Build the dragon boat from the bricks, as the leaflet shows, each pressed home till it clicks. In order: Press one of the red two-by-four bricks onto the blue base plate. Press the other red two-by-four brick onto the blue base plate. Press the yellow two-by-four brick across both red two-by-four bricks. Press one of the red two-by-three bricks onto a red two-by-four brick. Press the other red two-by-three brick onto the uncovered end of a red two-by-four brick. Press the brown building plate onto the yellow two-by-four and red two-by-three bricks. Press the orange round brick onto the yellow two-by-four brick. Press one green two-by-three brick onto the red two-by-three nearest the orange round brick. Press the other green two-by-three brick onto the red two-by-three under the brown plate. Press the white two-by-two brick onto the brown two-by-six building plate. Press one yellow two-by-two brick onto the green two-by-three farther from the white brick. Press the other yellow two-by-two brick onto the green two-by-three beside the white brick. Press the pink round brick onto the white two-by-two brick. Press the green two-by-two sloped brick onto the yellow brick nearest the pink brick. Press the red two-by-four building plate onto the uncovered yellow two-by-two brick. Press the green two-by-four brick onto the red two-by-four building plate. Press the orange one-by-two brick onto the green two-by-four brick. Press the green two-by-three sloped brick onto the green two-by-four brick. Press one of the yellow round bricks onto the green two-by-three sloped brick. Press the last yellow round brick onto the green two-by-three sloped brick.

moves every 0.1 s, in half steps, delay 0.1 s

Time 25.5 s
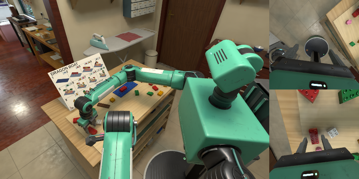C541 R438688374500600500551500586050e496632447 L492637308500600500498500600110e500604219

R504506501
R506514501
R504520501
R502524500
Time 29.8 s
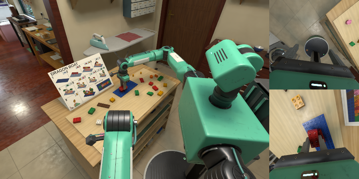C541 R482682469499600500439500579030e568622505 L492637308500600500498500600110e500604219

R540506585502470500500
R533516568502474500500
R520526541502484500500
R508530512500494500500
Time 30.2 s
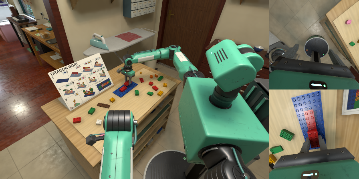C541 R491685489499600500422500563030e582621507 L492637308500600500498500600110e500604219

R499526496
R496516491
R499510494
R501506496
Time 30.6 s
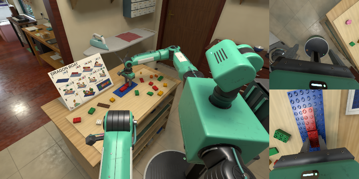C541 R491690489500600500421500561030e582622507 L492637308500600500498500600110e500604219

R502502498
hold
hold
R502502498500500500500
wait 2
R502498498
R502494498500502500500
R503492496
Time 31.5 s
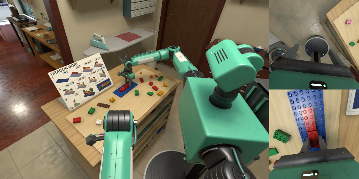C541 R491691489500600500421500561030e581622507 L492637308500600500498500600110e500604219

R503494495
R503498495
R503500496
R502502498
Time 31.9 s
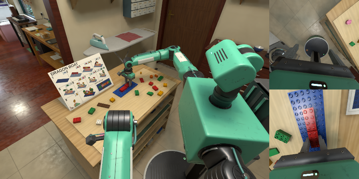C541 R491690488500600500422500562030e582622507 L492637308500600500498500600110e500604219

R502504498
hold
hold
hold
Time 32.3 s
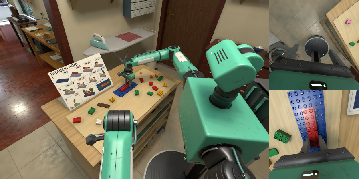C541 R491691488500600500422500562030e582622507 L492637308500600500498500600110e500604219

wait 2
R500508498
R500518498
R502524498
R502530498
R502526498500500498500
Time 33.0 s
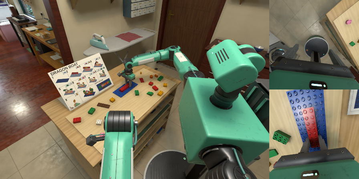C541 R491692488499600500422499562030e581622507 L492637308500600500498500600110e500604219

hold
hold
R502512500
R502504502500500500515
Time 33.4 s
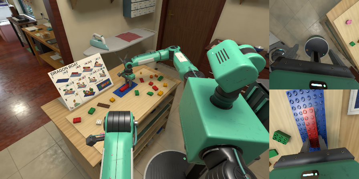C541 R491692488499600501422499562030e581622507 L492638308500600500498500600110e500604219

R502500502500500500513
hold
hold
R502494498
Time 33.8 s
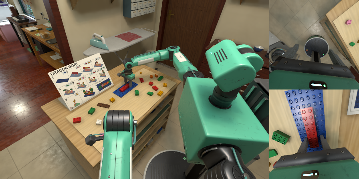C541 R491692489500600500422500562043e581622507 L492637308500600500498500600110e500604219

R500476498
R499454496500502500506
R499440475500508500500
R498438451500518500500
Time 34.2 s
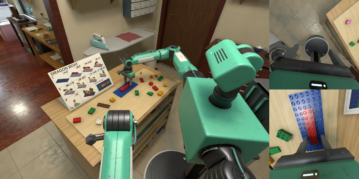C541 R491686488500600500423500564049e582622507 L492637308500600500498500600110e500604219

R492460425500528500500
R490490404500532500500e454500497
R490502394498534500500e444500493
R490502394498536500500
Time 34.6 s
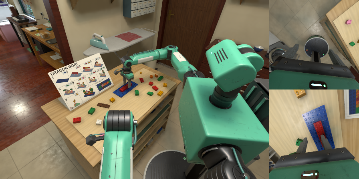C541 R489679470499600500438499578049e576621506 L492637308500600500498500600110e500604219

R490504394500536500500
R490502394500534500500
R490502394498534500500
R490502396498536500500
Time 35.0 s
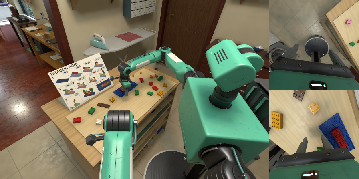C541 R486680447500600500461499592049e562623504 L492637308500600500498500600110e500604219

R490502396500536500500e416504469
R490504394500534500500
R490504396500534500500
R493508403500534500500
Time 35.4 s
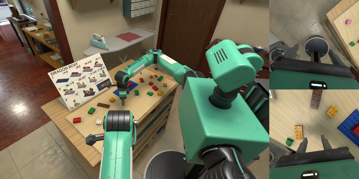C541 R483682424500600500488500599049e544625497 L492637308500600500498500600110e500604219

R495520432498526500500
R499532463498516500500
R501524486
R500510498
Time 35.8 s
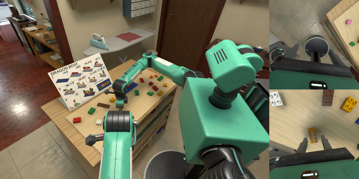C541 R482687411500600500504500600049e532629489 L492637308500600500499500600110e500604219

hold
R502498500
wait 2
R502506498
R503516496
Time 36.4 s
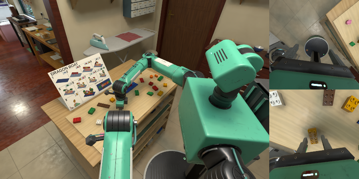C541 R482687411500600500504500600049e531630489 L492637308500600500498500600110e500604219

R503524496500502500500
R502524498
R502518498
R502508498
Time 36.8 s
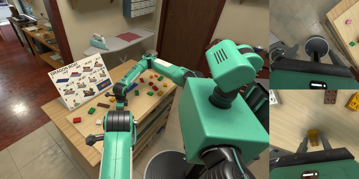C541 R482692410500600500505500600049e531632489 L492637308500600500498500600110e500604219

R502502498
hold
R502498500500500502471
hold
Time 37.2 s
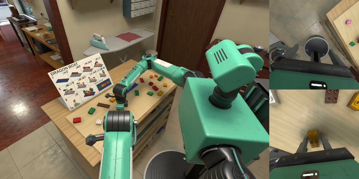C541 R482694410500600500505500600049e531633489 L492637308500600500498500600110e500604219

R502498500500500500500
hold
R500500498
hold
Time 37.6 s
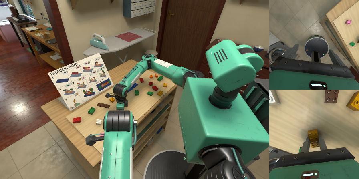C541 R482694410500600500505500600030e531633489 L492637308500600500498500600110e500604219

hold
hold
R503482507500496500500
R502468519500490500500
R505468548500480500500e534474525
